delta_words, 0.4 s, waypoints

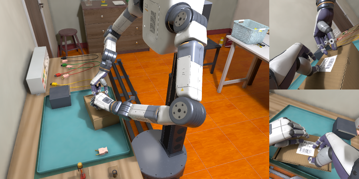R -177 684 875, 27 89 -36, -95 17 -28, 18, tips 15 23 125, 15 70 125, 7 44 74, -10 40 66, -22 39 59. L -198 692 810, -59 72 37, 61 70 -38, 9, tips 15 -30 125, 15 -63 125, 7 -43 75, -10 -40 66, -22 -39 59. Base. Camera 792, 1 59 81, 100 -1 0

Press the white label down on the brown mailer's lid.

R left 1 down 4 away 12 close 1t500500499i500500500m500500500l500500500 L right 5 down 6 cw 1 open 18t496518502i500500500m500500500r500500500l500500500 B500500500
